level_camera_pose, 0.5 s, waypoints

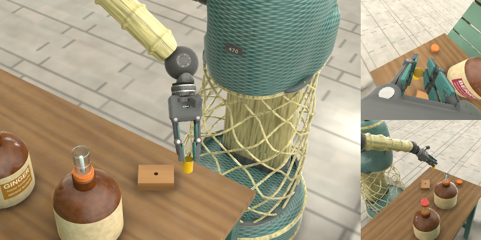R 40 1025 1002, 9 70 -71, -99 0 -12, 24. Camera 1970, 1 67 74, 100 -2 0
R510756501509570429401500488024

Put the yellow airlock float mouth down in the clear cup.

R472727492481570431404500527019
